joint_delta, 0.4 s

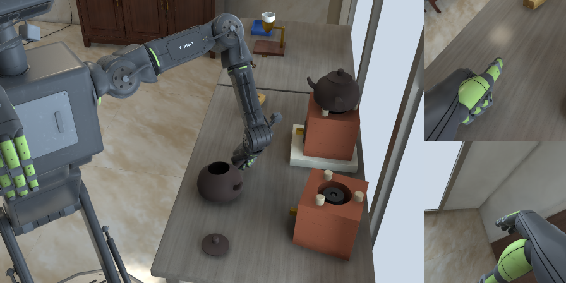R joints 140 34 -86 113 -75 96 -100, 352 -78 504, 0 0 -100, 100 0 0, 96, tips 15 -12 123, 21 106 124, 4 106 125, -13 107 122, -28 104 102. L joints 20 98 -73 103 78 -66 -149, 135 602 10, 15 36 -92, 96 15 21, 0, tips 64 -95 80, 22 -42 65, 6 -40 64, -11 -35 58, -25 -42 61. Torso joints 460. Base. Camera 988 -133 984, -66 44 -62, 56 83 0

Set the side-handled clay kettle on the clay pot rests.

R500501500501500500500500 L526557502549525481497500t500500500i500499495m500499497r501497495l500499498 B500500500
